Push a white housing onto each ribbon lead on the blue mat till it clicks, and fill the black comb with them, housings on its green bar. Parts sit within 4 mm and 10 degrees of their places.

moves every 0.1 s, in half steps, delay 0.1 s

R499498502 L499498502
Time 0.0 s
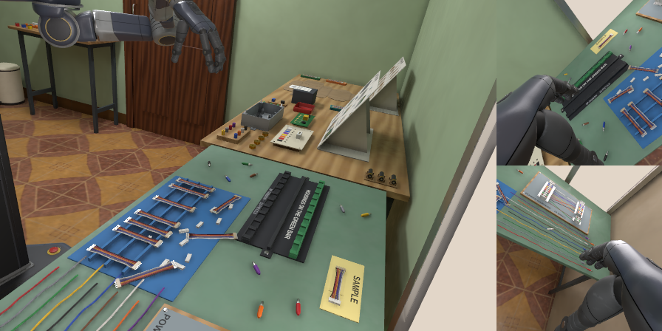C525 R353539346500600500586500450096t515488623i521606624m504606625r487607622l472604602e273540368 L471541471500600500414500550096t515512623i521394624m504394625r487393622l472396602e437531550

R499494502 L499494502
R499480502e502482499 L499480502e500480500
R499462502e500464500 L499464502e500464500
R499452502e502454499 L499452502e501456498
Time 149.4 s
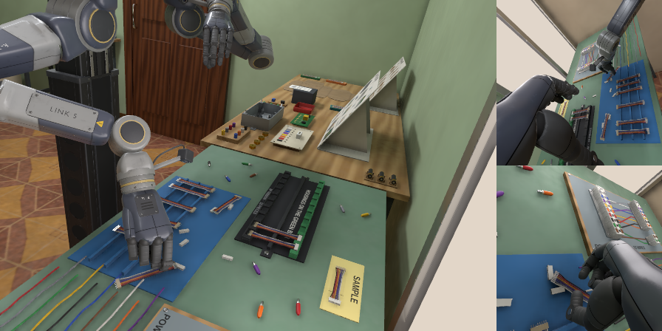C525 R471615377501600499551498414009t517530606i518564608m506543574r490540566l478539560e384544377 L480542485501597474494526596096t515512623i521394624m504394625r487393622l472396602e516544575

R516522504516502504500
R505516503
R498512504
R496508503
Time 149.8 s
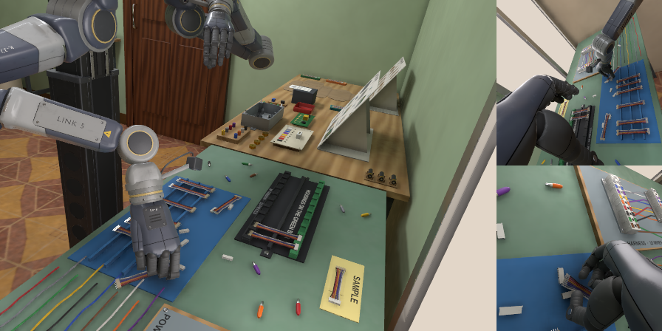C525 R474620378498600510550509414009t517530606i518564608m506543574r490540566l478539560e388545376 L480542485501597474494526596096t515512623i521394624m504394625r487393622l472396602e516544575

R497504501
hold
hold
hold
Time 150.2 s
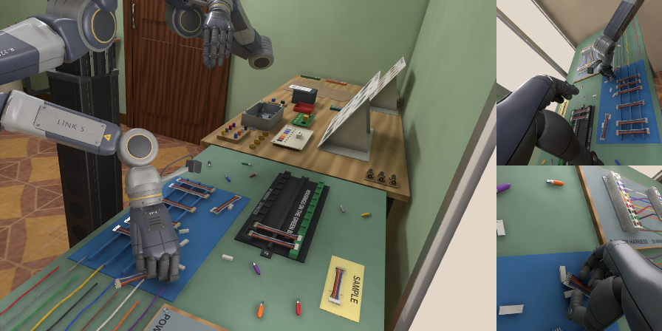C525 R474621378498600509550509414009t517530606i518564608m506543574r490540566l478539560e388546376 L480542485501597474494526596096t515512623i521394624m504394625r487393622l472396602e516544575

hold
hold
hold
R499500502
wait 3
Rt500500501
hold
Rt500502501i500497500
Rt500505500i500495500
Ri500495500
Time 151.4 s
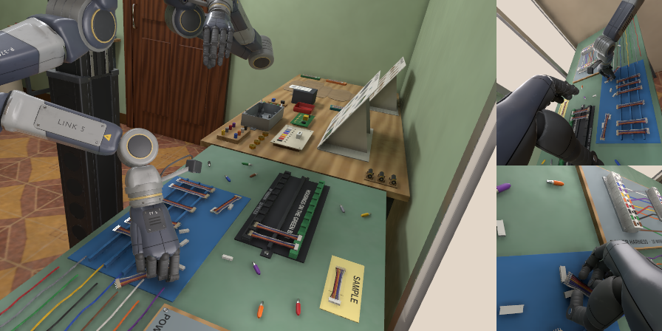C525 R474621378498600509550509414008t517531606i518563608m506543574r490540566l478539560e388546376 L480542485501597474494526596096t515512623i521394624m504394625r487393622l472396602e516544575

hold
Rt500499500i500498499
Rt501507496i502490494m500500498r500501498l501501498
Rt502513492i503485490m500500497r500500497
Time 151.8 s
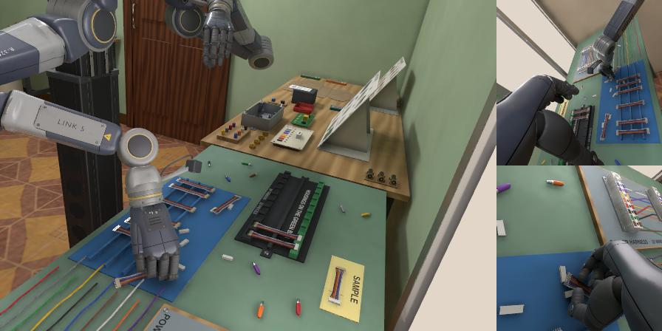C525 R474621378498600509550509414003t517534606i518560608m507543574r490540566l478539560e388546376 L480542485501597474494526596096t515512623i521394624m504394625r487393622l472396602e516544575

Rt502513493i503486492m500500497r500500497l501500497
Rt501515492i502484491m500500497r500500497l500500497
Ri502484490m500500497r500500497
Ri502484490m500500497r500500497l501501498
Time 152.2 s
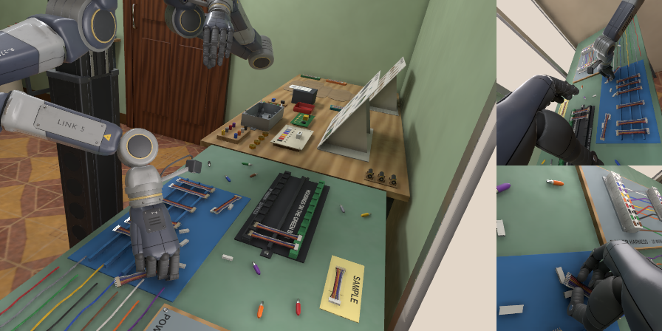C525 R474621378498600509550509414002t518534606i520559608m507543570r490540562l479539556e388546376 L480542485501597474494526596096t515512623i521394624m504394625r487393622l472396602e516544575

R497498501t501513493i501485491m500500497r500500497l501501498
R497494501t501512494i501486492m500500497l500501498
R500488500t501511495i500488493m500500497r500501497l500500498
R500482500t501507496i496491494m500500497l500500498
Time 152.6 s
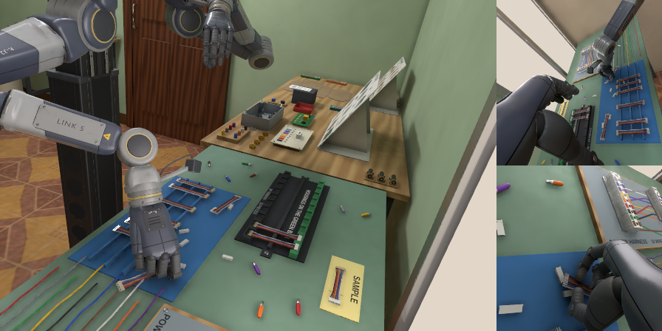C525 R474621378498600509550509414001t517534606i524558609m507543567r490540559l479541554e388546376 L480542485501597474494526596096t515512623i521394624m504394625r487393622l472396602e516544575

R499484502t503503498i494495496r500501498l500501498
Ri499496497m500501498r500501499
Rt503503499i501497498r500501499
Rt501502499m500501500r499502500
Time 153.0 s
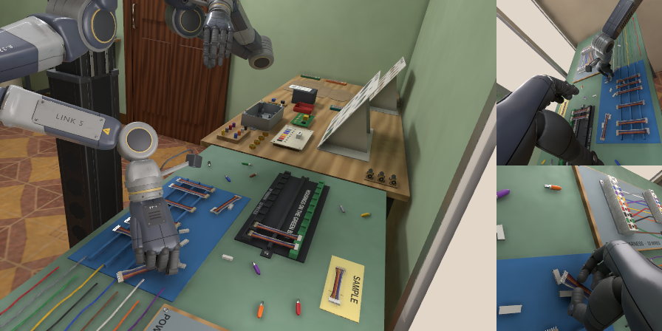C525 R474618378498600509550509414002t518534606i518558608m507544564r490541557l478541551e388545376 L480542485501597474494526596096t515512623i521394624m504394625r487393622l472396602e516544575

Rt500502499r499501500l500500501
Rm500500501r500500501
R499496502e505492496
R499486502
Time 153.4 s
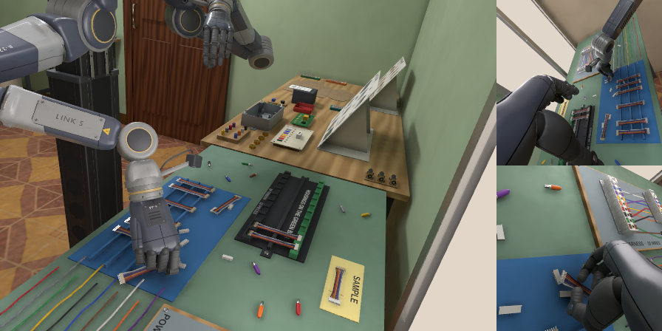C525 R474618378498600509550509414002t519534606i519558608m507545564r490542557l478542552e388545376 L480542485501597474494526596096t515512623i521394624m504394625r487393622l472396602e516544575

R499476502
R497468501
R502462501498496499500
R516456504498486499500
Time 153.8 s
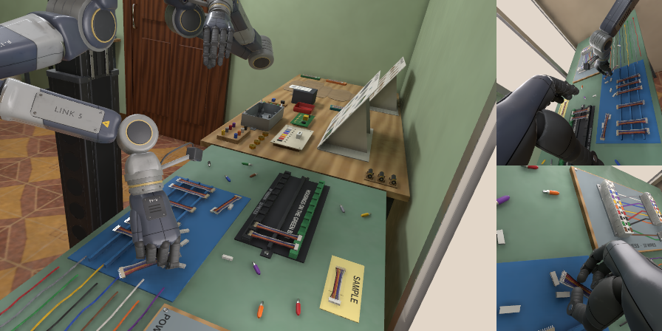C525 R474614378498600509550509414002t519534606i519558608m507544564r490542557l478542552e388541375 L480542485501597474494526596096t515512623i521394624m504394625r487393622l472396602e516544575

R536454505496474500500
R557462508494456499500t500503498i500496498r500501499l501500499e538460475
R574476510493444496500m500501499e544458473
R580502511494440494500l500500499e552474478
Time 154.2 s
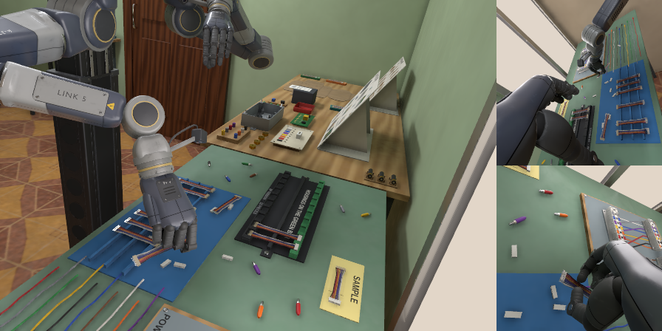C525 R484604379497600505570506429002t519534606i518558608m507544564r490543557l478542552e395532369 L480542485501597474494526596096t515512623i521394624m504394625r487393622l472396602e516544575

R576526511494442494500t500504498e552492483
R559540509494454494500i501495497r499500499e542506489
R537540506497468494500t499505498i501494497
R516536504499484497500
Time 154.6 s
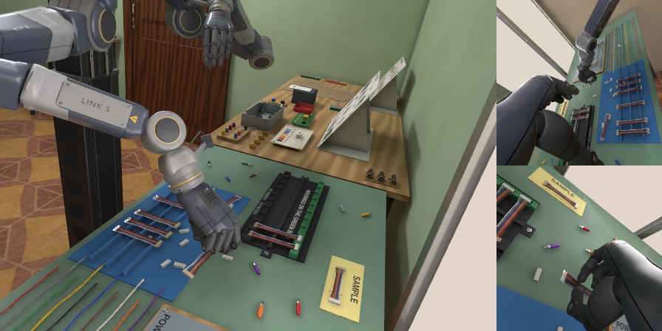C525 R498609380499600500591501458002t519534606i518558608m507545563r490543556l478542551e404531367 L480542485501597474494526596096t515512623i521394624m504394625r487393622l472396602e516544575

R504534502t500505498
R499538502
R497540501t500504499
R497532501i501495497
